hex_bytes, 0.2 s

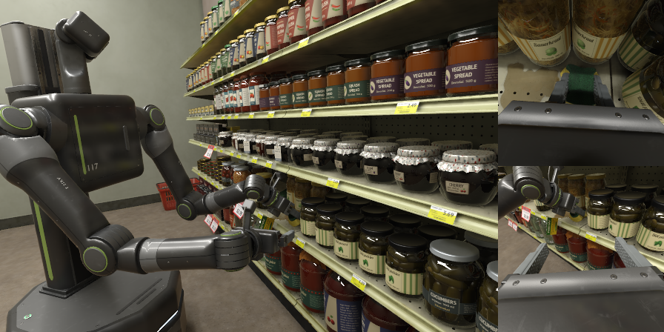R 29 321 774, 41 20 89, 91 0 -42, 110. L 147 382 1054, 71 64 28, 37 0 -93, 37. Camera 411, -1 17 98, 100 8 0

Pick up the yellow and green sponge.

8008008008008008000027FC8038097FF7EF800639
